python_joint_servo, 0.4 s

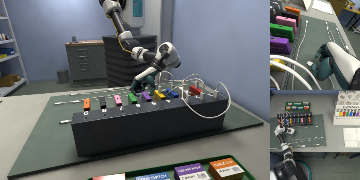R joints 29 1 61 -39 -105 138, 482 -373 51, 24 -26 -94, -74 -68 0, 11, tips 18 28 106, 17 66 108, 7 44 74, -10 41 66, -21 39 59. Torso joints 437. Base. Camera 918 -809 347, -68 62 -39, 68 74 -2
arm.servo_j([0.514, 0.020, 1.072, -0.677, -1.826, 2.413])
arm.gripper.move(0.011)
arm.move_thumb(0.018, 0.028, 0.106)
arm.move_index(0.017, 0.066, 0.108)
arm.move_middle(0.007, 0.044, 0.074)
arm.move_ring(-0.010, 0.041, 0.066)
arm.move_little(-0.021, 0.039, 0.059)
torso.move(0.437)
base.move(0.000, 0.000, 0.000)

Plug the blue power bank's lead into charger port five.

arm.servo_j([0.458, -0.005, 1.010, -0.775, -1.686, 2.541])
arm.gripper.move(0.012)
arm.move_thumb(0.018, 0.028, 0.107)
